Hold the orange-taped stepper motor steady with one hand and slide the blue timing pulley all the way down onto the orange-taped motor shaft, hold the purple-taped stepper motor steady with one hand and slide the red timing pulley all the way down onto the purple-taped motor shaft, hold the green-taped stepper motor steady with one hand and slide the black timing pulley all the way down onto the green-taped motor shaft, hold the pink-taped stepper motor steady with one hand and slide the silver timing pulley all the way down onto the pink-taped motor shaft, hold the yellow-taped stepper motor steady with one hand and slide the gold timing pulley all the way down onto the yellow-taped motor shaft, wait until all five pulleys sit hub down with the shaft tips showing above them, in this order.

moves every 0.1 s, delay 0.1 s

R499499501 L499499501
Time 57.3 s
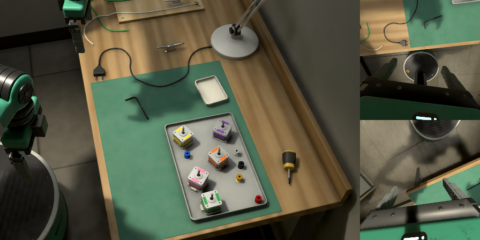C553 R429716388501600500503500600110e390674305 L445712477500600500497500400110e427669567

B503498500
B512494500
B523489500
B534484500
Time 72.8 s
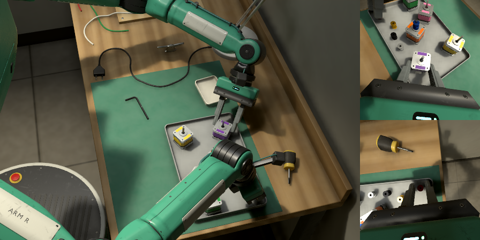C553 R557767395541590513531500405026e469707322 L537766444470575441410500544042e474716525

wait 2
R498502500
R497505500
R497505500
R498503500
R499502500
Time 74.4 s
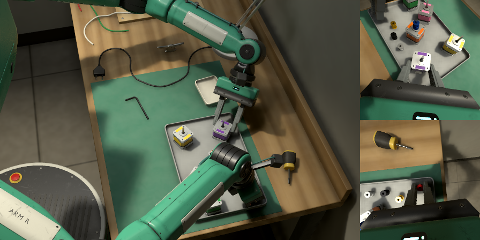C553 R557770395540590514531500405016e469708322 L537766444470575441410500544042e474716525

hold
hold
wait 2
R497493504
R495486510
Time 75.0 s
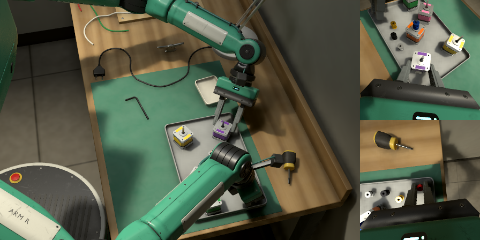C553 R557769395540591514531500405016e469708322 L537766444470575441410500544042e474716525

R492478519e508488508
R488473527e509488511
R484474537e511491518
R480480544
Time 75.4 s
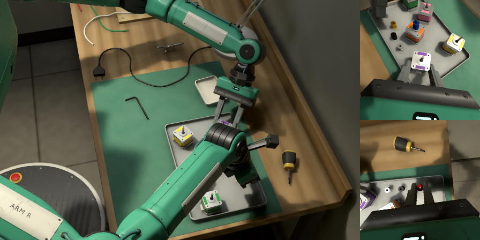C553 R553760405540590514531500405016e471704324 L537766444470575441410500544042e474716525

R479484549
R478486551
R478487551
R478488549
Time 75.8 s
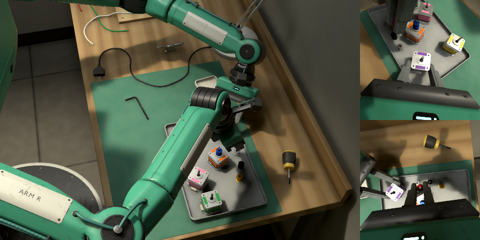C553 R543753429540590514531500405016e478702338 L537766444470575440410500544042e474716525

R482492540500499500500
R487498529
R493502515
R496504506
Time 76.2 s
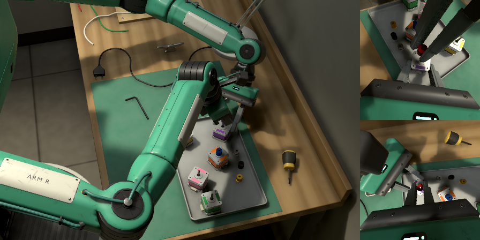C553 R538752442540591514532500405016e480702347 L537766444470575440410500544042e474716525

R498503500
hold
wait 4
R499498499
hold
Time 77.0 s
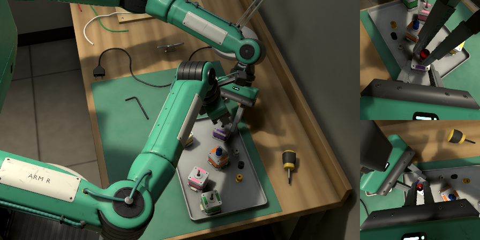C553 R538753442540591514532500405016e480702348 L537766444470575440410500544042e474716525

hold
hold
R499500499
R499501499
R499502499
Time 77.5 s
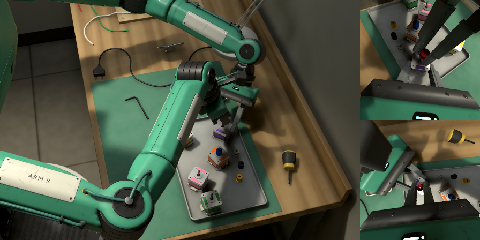C553 R538753442540591514532500405016e480702348 L537766444470575440410500544042e474716525

R499503500
R499504500
R499503500
R499502499
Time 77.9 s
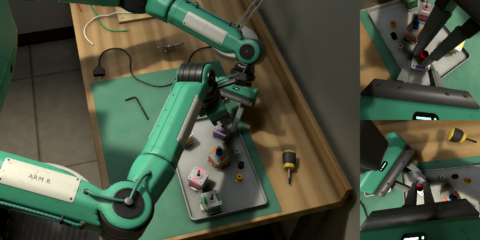C553 R538755442540591514532500405016e479704348 L537766444470575440410500544042e474716525

hold
hold
R499503499
R499507499
R499508499
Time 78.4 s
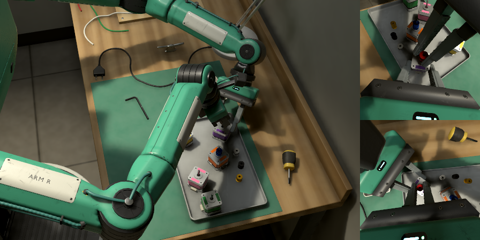C553 R538756442540591514532500405016e479704348 L537766444470575440410500544042e474716525

R499507499
R499506499
R499505499
hold
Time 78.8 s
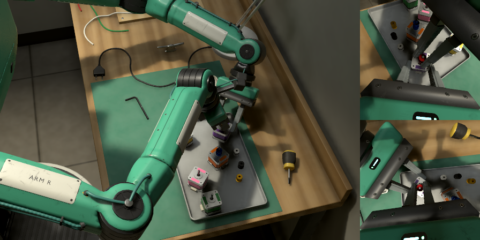C553 R538759442540590514532500405016e479706349 L537766444470575440410500544042e474716525

hold
R499501499500500500511 L499498500500500500512
hold
hold
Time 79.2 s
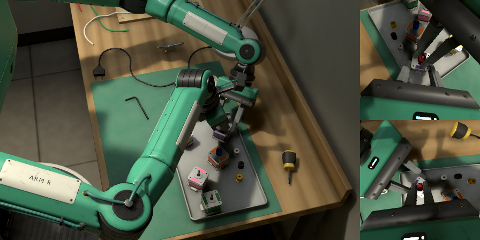C553 R538760442540590514532500405027e479706348 L537766444470575440410500544054e474716525

hold
R499495499501503501500 L499497500
R498489497502506504500 L499494500
R497482493504512509500 L500487501501498499500e502492503
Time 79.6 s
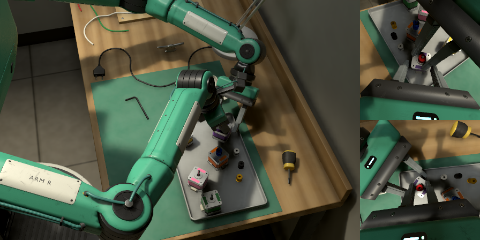C553 R538759442540591514531501405027e479706348 L537766444470575440410500544054e474716526

R496476487507519514500 L501480502502496499500e502488507
R494477478509523517504 L502477500503494500500
R493485466509524518500 L503477495504492500500
R493493457509525518510 L505481486505490499493
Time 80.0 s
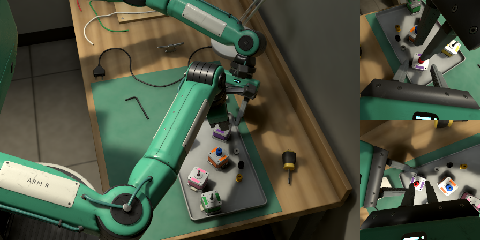C553 R536750435524596515500516401031e478705343 L538758445475577441407499538054e475711529

R493498452509525518500 L507487477506488499500
R493499451509525518506 L509493469507487499489
R493500451509525518500 L510497465508485499500
R493499452509525518506 L510498462508484498495e513489473
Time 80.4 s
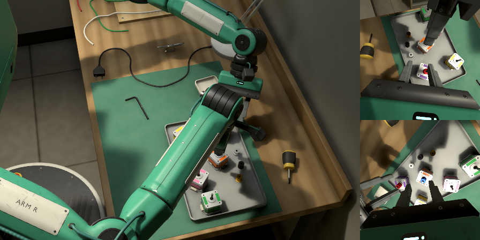C553 R533749415505597524459523412043e471709327 L542753435487583445402498520036e479707523

R493499452509525519500 L510500463507484498500e514488470
R494498453509524519509 L509501467507486498494e511491470
R494499453509524518500 L507506474506487499500
R494502458508524518500 L505510482505489499500
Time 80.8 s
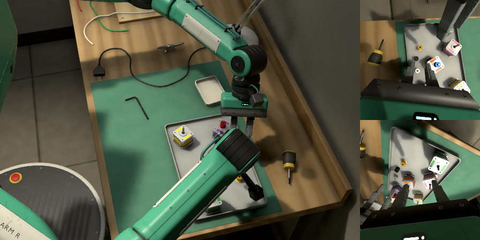C553 R531749397491593536428519433058e465711317 L546754421499588452400498500025e482704514

R496506467508524517500 L503513491504492499500
R497509480507520515500 L501512497503495499500
R498510490505514511500 L500509501501497499500
R499507498502508506500 L499505501
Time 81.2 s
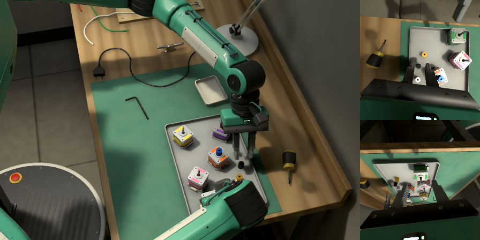C553 R529752382484584552407505464058e456715308 L548759415505591458401500487025e484704508

R499502500 L499501502500499500500
hold
hold
hold
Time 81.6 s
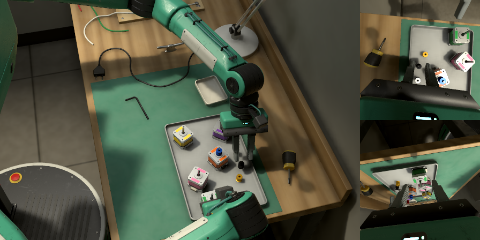C553 R529754381484582555404501471058e455716307 L548761416506591458401500486025e483705508

hold
hold
R499499503
hold
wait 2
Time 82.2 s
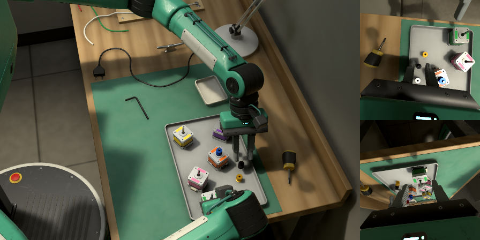C553 R529754381484582555404501470058e456717307 L548761416506591458401500486025e483705508

R498507503 L499507500
R497516506 L499515500
R497520508501500500500 L498518501
R497518507 L499515501
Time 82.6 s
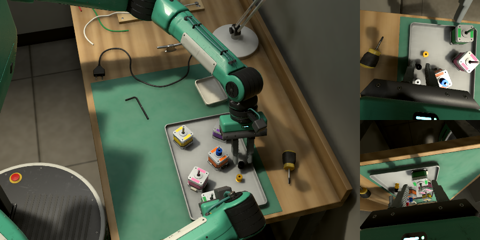C553 R529758383484582555404501470058e455718308 L548765415506591458401500486025e483706508

R497514506 L499512501
R497511505 L499508501
R498507503 L499505501
R499503502 L499503501
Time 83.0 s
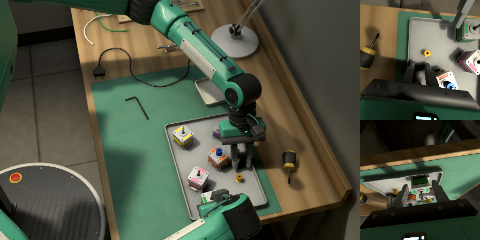C553 R528765385483581556404501470058e455721310 L548770416506591458401500486025e482710507

R499500501
hold
R499499500499500500479 L499498500500500500485
hold
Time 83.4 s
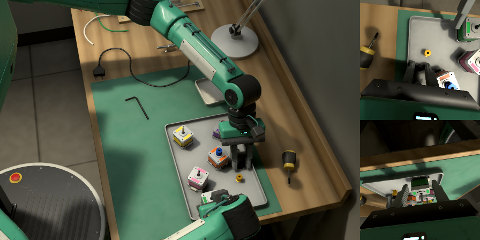C553 R528765385484582556404501470058e455722310 L548771416506591458401500486025e482710507

L499499501
hold
hold
R499498501500500500494
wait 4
R499498500
hold
hold
hold
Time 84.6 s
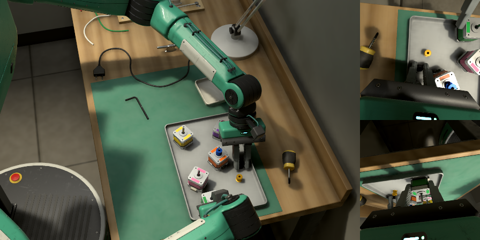C553 R528765385483582555405500470042e455721310 L548771416506591458401500486016e482710507

L496493497500498500500e502495498
L493486492500495500500
L489477485500491500500
L484472479500488500500
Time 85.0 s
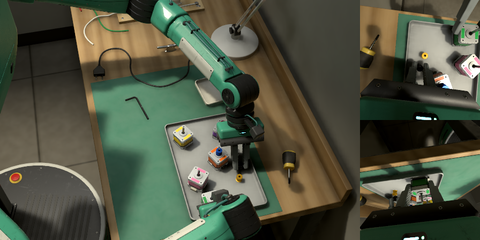C553 R528765385483582555405500470042e455721310 L546767413508591459402500481016e483708507

L479473471500486500500
L475476465500486500500
L471479460500486500500e506488478
L471481460500486500500
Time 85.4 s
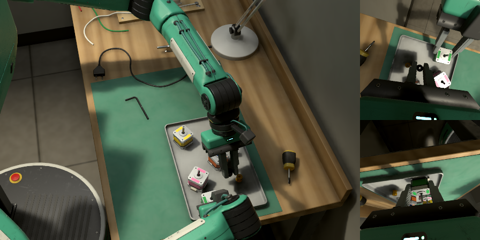C553 R528765385483582555405500470042e455721310 L537757400517591462408500461016e484703504

L475488467500489500500
L481495477500492500500
L490500488499495500500
L496503496
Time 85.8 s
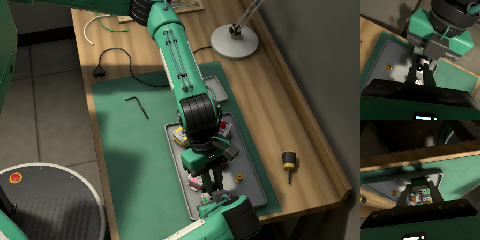C553 R528765385483582555405500470042e455721310 L528753387522591465415501447016e486700495

hold
hold
hold
L498499501
L499500501
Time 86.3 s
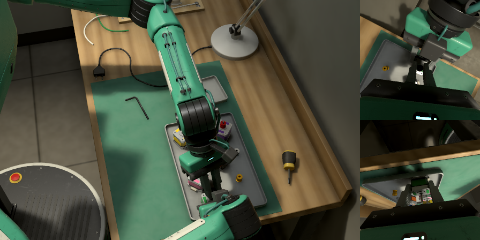C553 R528765385483582555405500470042e455721310 L528754386523591464415500447016e486701494

L499502501
L499503501
L499503501
L499503501
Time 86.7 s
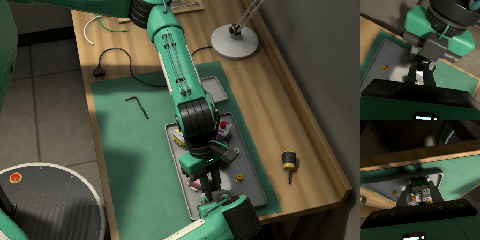C553 R528765385483582555404500470042e455721310 L528755386523591464415500447016e486702494

L499502501
hold
hold
L499503501
L499507501
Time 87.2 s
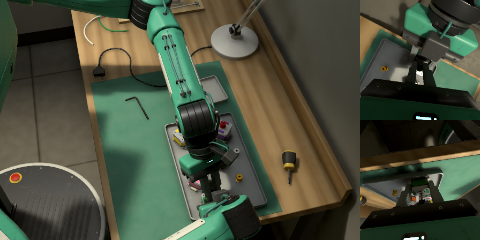C553 R528765385483582555404500470042e455721310 L528756386523591464415500447016e486702494

L499508501
L499507501
L499505501
L499503501
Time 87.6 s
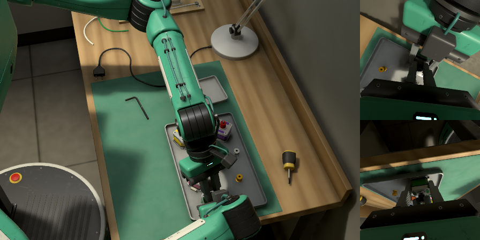C553 R528765385483582555404500470042e455721310 L528760386523591464415500447016e485704493

L499501501
hold
L499501501
hold
R499498501500500500515 L499501501501500500510
hold
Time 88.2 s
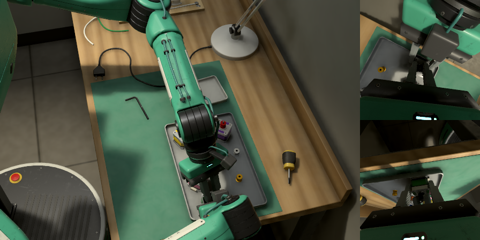C553 R528765385483582555404501470042e455721310 L528760386523591464415500447016e485704493

hold
hold
R499498501 L498498502499499500500
R499496500 L496493505498495499500
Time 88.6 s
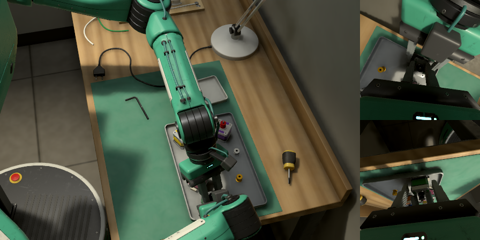C553 R528765385483582555404500470057e455721310 L528761386523591465416500446026e485705493

R499492500500499499500 L493488510498491497511
R499481499499496499500 L486485520496484495500
R500471500497494499495 L479486530494477494522e496501534
R505471511497493498500 L474491537494475494500e493506537
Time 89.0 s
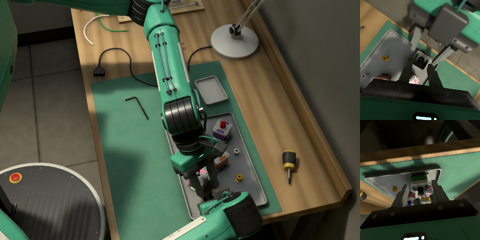C553 R528758384482583553406501466053e457718310 L522755394537587466430502428053e484704503

R509478524497493498492 L473496538494477494504e491510532
R513489538496492498500 L480499529496483496500
R516496548496492498492 L489499517498490498500
R517499553497492499500 L495499507499495499500
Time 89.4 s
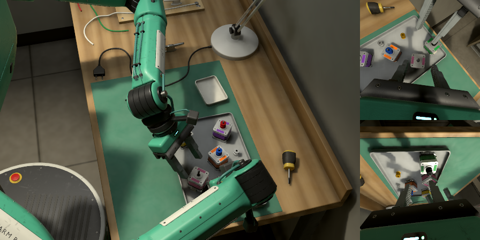C553 R533752396479586547410502456037e464714318 L514754406550582472450500414057e482707513

R518499553497493498492
R517499553496493497500
R515501550496493497496
R512508540497493498500
